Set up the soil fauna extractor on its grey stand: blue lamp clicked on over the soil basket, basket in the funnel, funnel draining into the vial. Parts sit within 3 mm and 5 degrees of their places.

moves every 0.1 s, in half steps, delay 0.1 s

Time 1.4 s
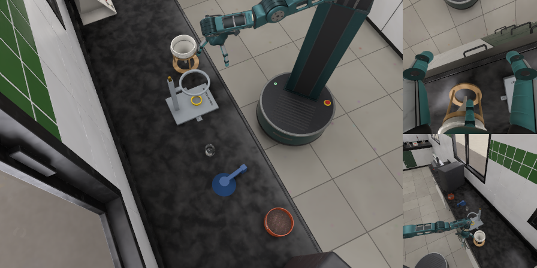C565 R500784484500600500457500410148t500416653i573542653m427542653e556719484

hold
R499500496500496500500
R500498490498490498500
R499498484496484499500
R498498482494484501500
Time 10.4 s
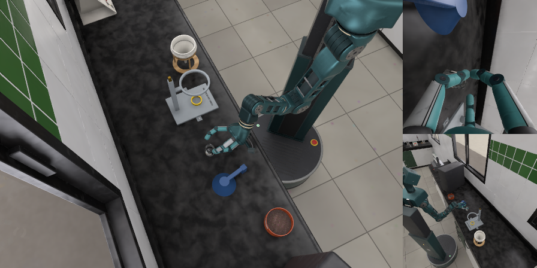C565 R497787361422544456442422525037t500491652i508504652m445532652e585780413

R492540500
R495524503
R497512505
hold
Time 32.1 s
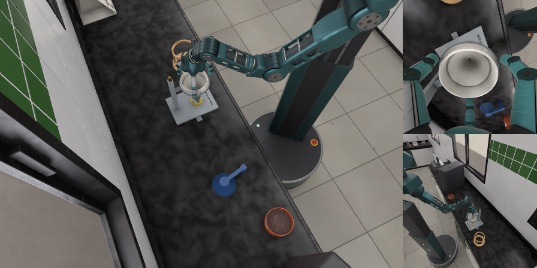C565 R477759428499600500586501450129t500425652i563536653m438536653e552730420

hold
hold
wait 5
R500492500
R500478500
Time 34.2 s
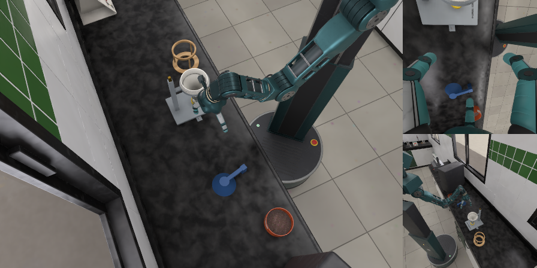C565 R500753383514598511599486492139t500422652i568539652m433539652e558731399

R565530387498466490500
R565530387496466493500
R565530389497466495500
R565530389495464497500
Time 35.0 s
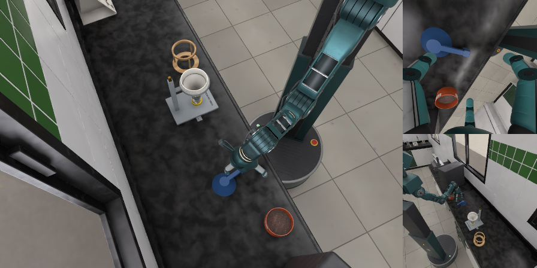C565 R527766337516597517589479541139t500422652i568539652m433539652e572731382

R570532394488466502500
R570532392487468505500
R570534392483468508500
R568534394482468510500
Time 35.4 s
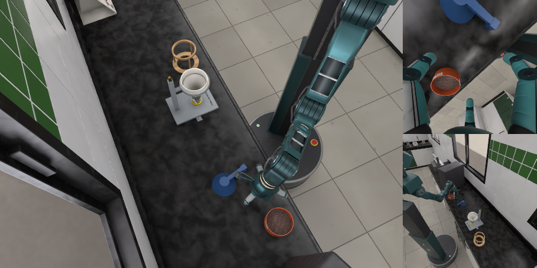C565 R540772317511598514578482560139t500422652i568539652m433539652e579729374

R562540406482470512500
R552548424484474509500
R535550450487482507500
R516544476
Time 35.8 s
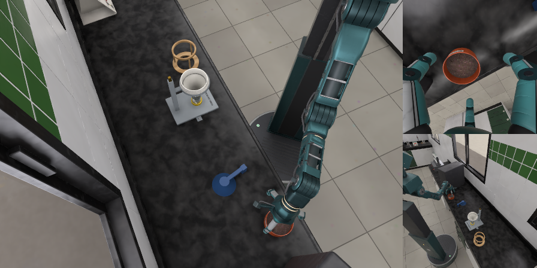C565 R555781294502600504561496579139t500422652i568539652m433539652e586727368

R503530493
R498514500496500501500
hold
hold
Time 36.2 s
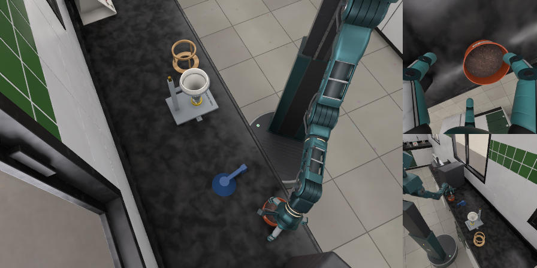C565 R557788291500600500558499581139t500422652i568539652m433539652e587727368

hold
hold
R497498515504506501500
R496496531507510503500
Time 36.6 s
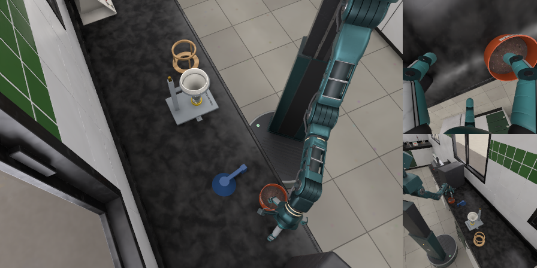C565 R557788291500600500558500581139t500422652i568539652m433539652e588728368

R493492557511518504500
R491488577511526504500
R490492590507534503500
R491500588500536502500
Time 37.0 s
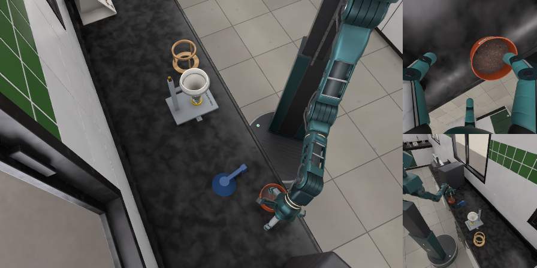C565 R556786302498600506568497573139t500422652i568539652m433539652e589732374

R493508565492530500500
R496512540487520497500
R497510517491510498500
hold
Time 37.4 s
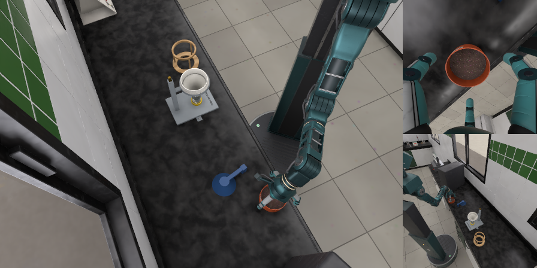C565 R554787315499600501582500558139t500422652i568539652m433539652e592739386

hold
R502500498
hold
hold
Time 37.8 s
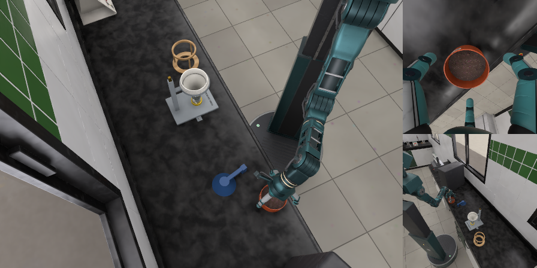C565 R554788316500600500583500556139t500422652i568539652m433539652e592740387

R499510494t500508500i494497500m505497500
R500520490t500514500i490494500m510494500
R500526492i489494500m511494500
R501528496t500507500i489494500m511494500
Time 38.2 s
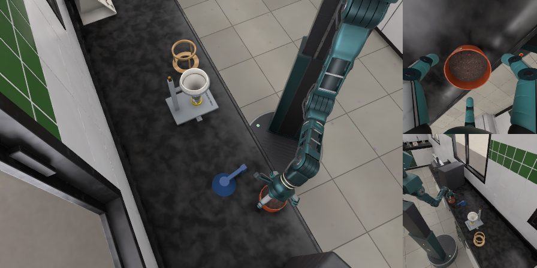C565 R554789315500600500583500556127t500429652i563536652m437536652e592739386

R500522500t500504500i489494500m511494500
R500514502t500503500i489494500m511494500
Rt500505500i489494500m511494500
R500502500t500507500i500500501m505497500
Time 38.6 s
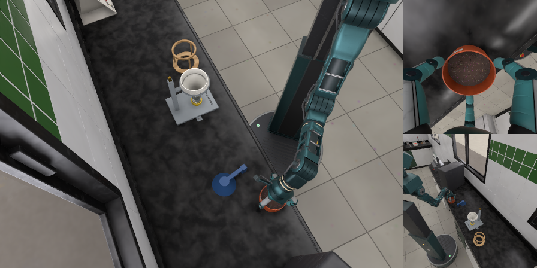C565 R554794314500600500583500556102t500437652i550529652m451529652e592739386

Rt500499500i496498500
Rt500505500i487493499m512493499
Rt500512500i478487497m520489497
Rt500515500i477487497m522488497
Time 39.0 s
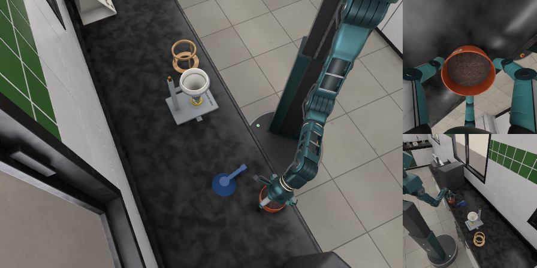C565 R554794314500600500583500556099t500438652i550529652m452528652e592739386

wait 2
R498486500
R496468501502502500500
R488446511500506500500
R475430526500514500500
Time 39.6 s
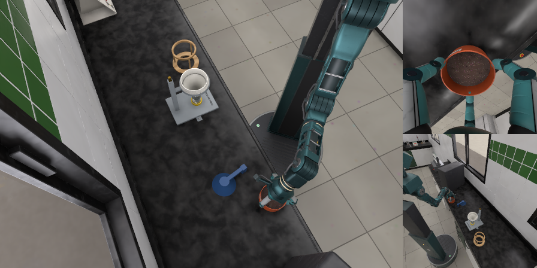C565 R554791314500600500583500556096t500439652i548528652m454527652e591739386

R453428550500526500500
R433432571500536500500
R421442585502542500500
R420444590502544500500
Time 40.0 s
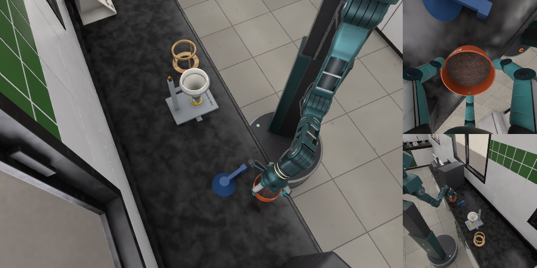C565 R547779322500600500590500545096t500439652i548528652m454527652e589740388

R423446591500546500500
R425446593500546500500
R425448595502546500500
R425448595502544500500
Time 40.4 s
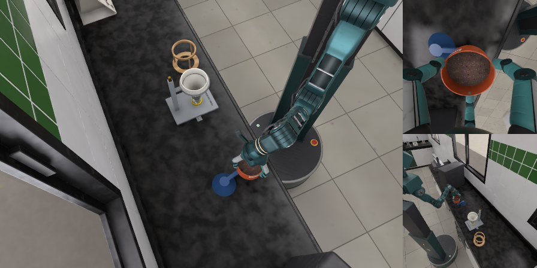C565 R529767342500600499599500510096t500439652i548528652m454527652e582739391

R426448597502544502500
R428448598502544502500
R433450599502544500500
R433450601502542500500
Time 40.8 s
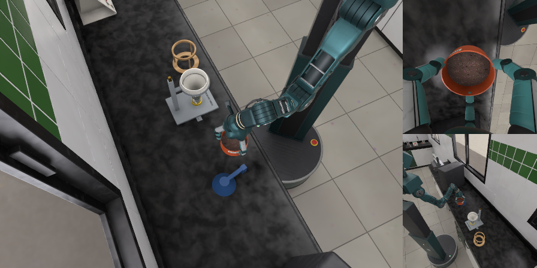C565 R514756362500600500598500479096t500439652i548528652m454527652e572737394

R435448603502542502500
R436450605502540502500
R438454605500538500500
R438458607500538500500
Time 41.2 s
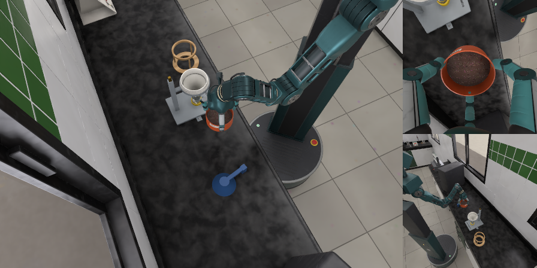C565 R500746384500600500587500450096t500439652i548528652m454527652e560732398

R438462608502536502500
R439468610502534502500
R441474612502532502500
R445484609500528500500i479486497
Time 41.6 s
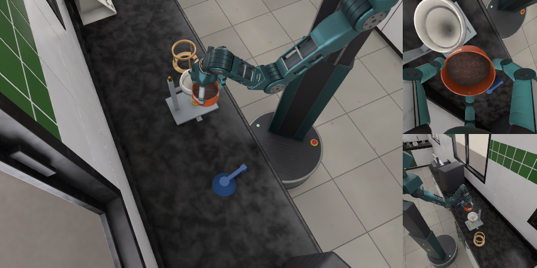C565 R487739406501600500571500430096t500439652i548528652m454527652e547725406

R454504595500522500500i479486497
R464524573500518502500i479486497
R480534541i479486497
R493532514i479486497
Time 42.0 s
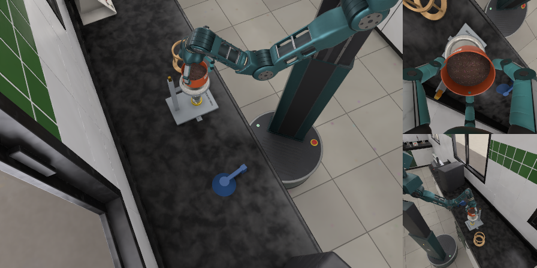C565 R477739426501600500558499418096t500439652i548528652m454527652e541719416

R502520500i479486497
R502508498i479486497
Ri479486497
Ri479486497
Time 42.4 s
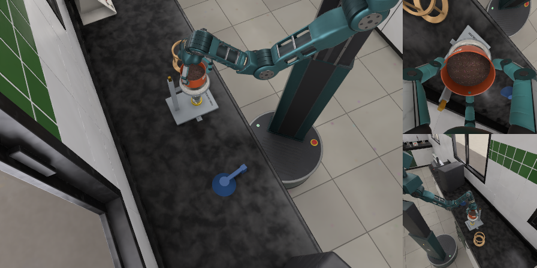C565 R476744428500600500557500418096t500439652i548528652m454527652e542721417

Ri479486497
R502502498i479486497
R503506495502500502500i479486497
R503510495i479486497
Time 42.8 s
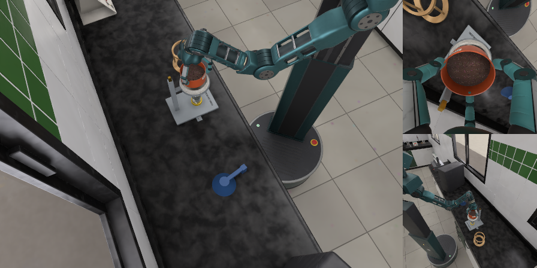C565 R476744428500600500557500418096t500439652i548528652m454527652e542721417

R502514498i479486497
R500524500i479486497
R500530502i479486497
R502530502i479485497
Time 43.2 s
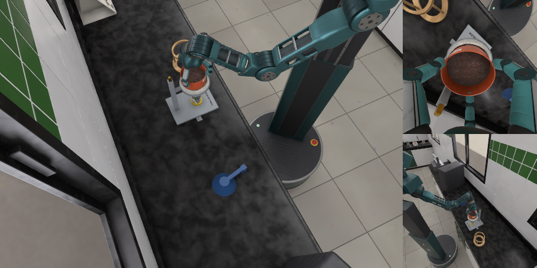C565 R476748427500600501557501418096t500439652i548528652m454527652e544723417

R502526500i479485497
R502518498i479485497
R500508498i479485497
R500502500i479485497
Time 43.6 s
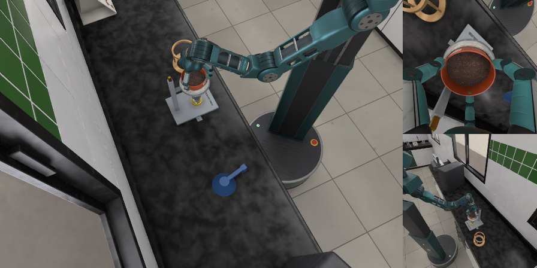C565 R476753428500600501557501418096t500439652i548528652m454527652e546725417

Ri479485497
Ri479485497
Ri479485497m520487497
Rt500511500i484489498m515490498
Rt500504500i495496500m505497500
Rt500499500i501500500m499500500
Rt500499500m499501500
Rt500498500i501501500m499501500
Rt500498500i502501500m498501500
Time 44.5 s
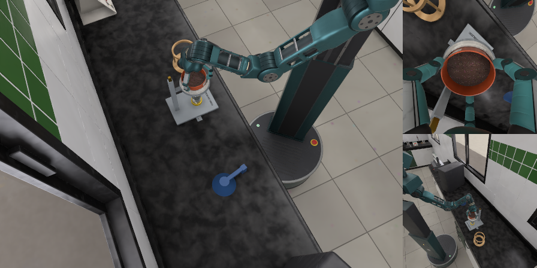C565 R476754427500600501557501418101t500437652i550529652m451528652e546725417

Rt500495500i506503500m494503500
Rt500491500i510506500m488507500
Ri510506500
Rt500497500
Rm497502500
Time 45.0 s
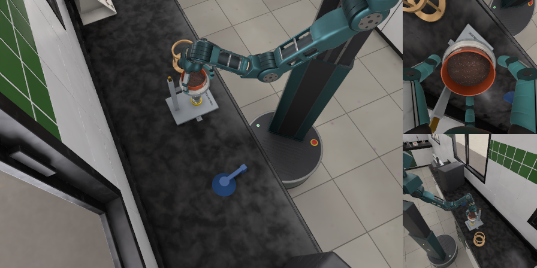C565 R476754427500600501557501418123t500428653i560535652m441534652e546725417

hold
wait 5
R500486500
R500470500
R500444500
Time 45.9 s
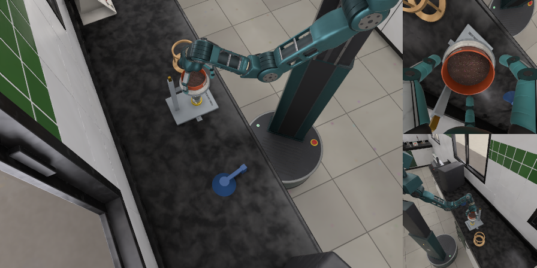C565 R476752427500600501557501418125t500429653i561535652m439535652e546725417

R503428493498502500500
R508434460489504506500
R517458423482506510500
R525490395476508513500
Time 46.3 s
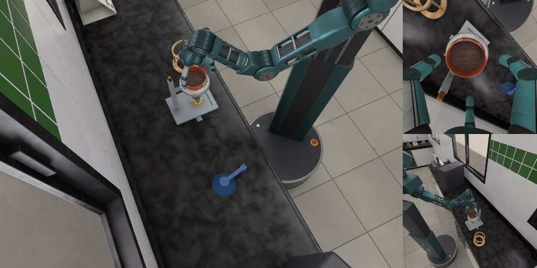C565 R477740422496600496555499417125t500429653i561535652m439535652e542721416

R527514382474508513500
R529528380474508513500
R529530382472510512500
R531532383469512510500
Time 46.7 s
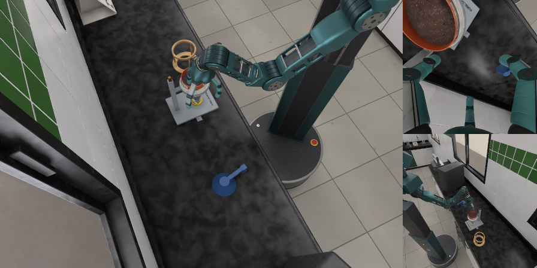C565 R483742398486597479551489414125t500429653i561535652m439535652e548726408

R534534387467514509500
R536534388464518505500
R537532390466520503500
R537530392467522499500
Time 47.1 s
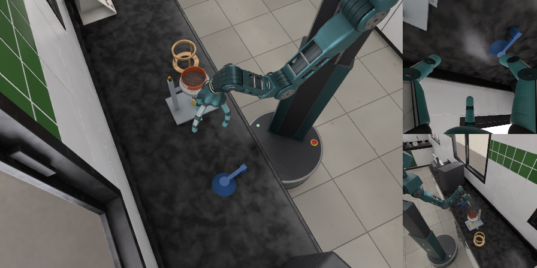C565 R490749373477588459542471414125t500429653i561535652m439535652e558732403

R536530397469524496500
R535526401470524494500
R538524405472526491500
R537522409473526489500
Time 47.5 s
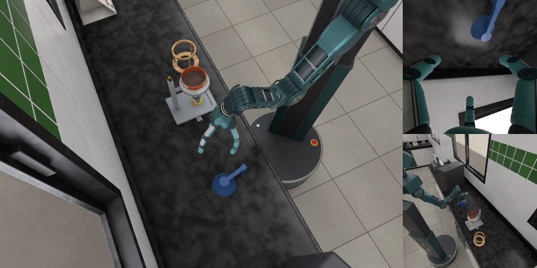C565 R497755352471579446526452416125t500429653i561535652m439535652e566735398

R537522413473526487500
R537522413475528487500
R538522415477528488500
R537518419477528488500
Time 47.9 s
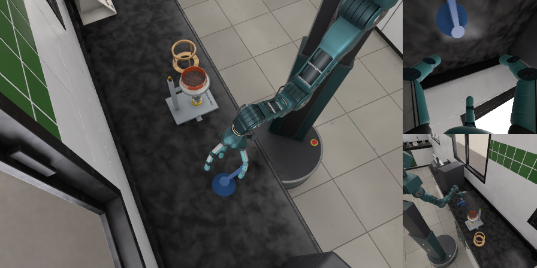C565 R505759333466571439504436423125t500429653i561535652m439535652e570736394

R534516428479526488500
R525512444484520491500
R517508462489512494500
R509504482
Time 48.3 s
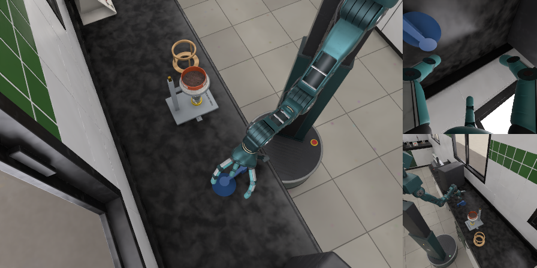C565 R511762319460566436488427433125t500429653i561535652m439535652e574736389

R503500495498502498500
hold
hold
B499500499
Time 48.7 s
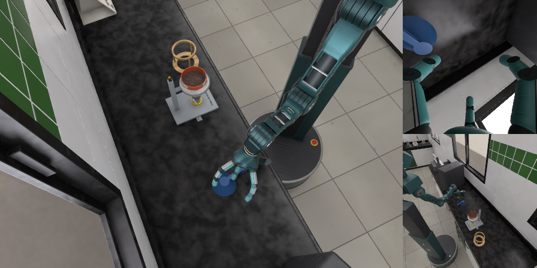C565 R512762318460565435486426434125t500429653i561535652m439535652e574736389

B491500491
B476500477
R499498506 B460501462
B450502451
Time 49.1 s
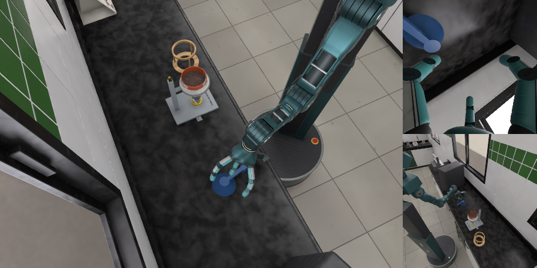C565 R509764325458566438483427434125t500429653i561535652m439535652e575736393

B448503449
B455502456
B467501470
B484501486
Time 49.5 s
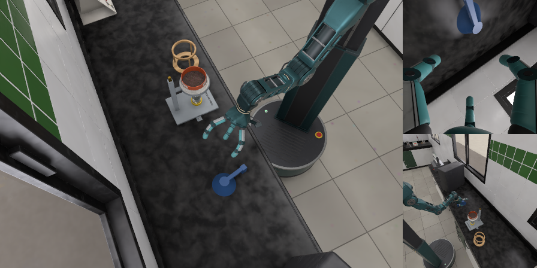C565 R504761362449564443475425438125t500429653i561535652m439535652e576736417

R496508480
hold
hold
hold
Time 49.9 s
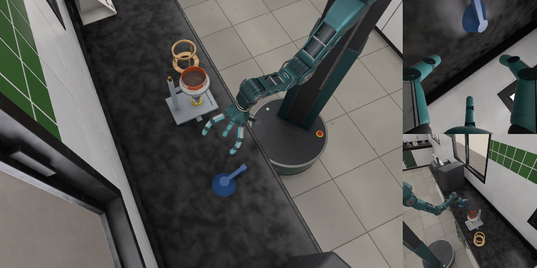C565 R503763363449565444474426438125t500429653i561535652m439535652e577736422

hold
hold
hold
hold
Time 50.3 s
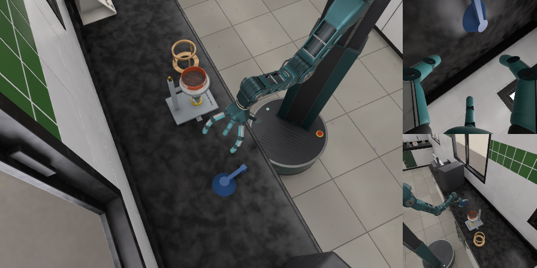C565 R503762364449565444474426438125t500429653i561535652m439535652e577735422

hold
hold
R509504496499504496500t500507500i495497500m504497500
R517510484500508492500t500512500i491495500m509495500
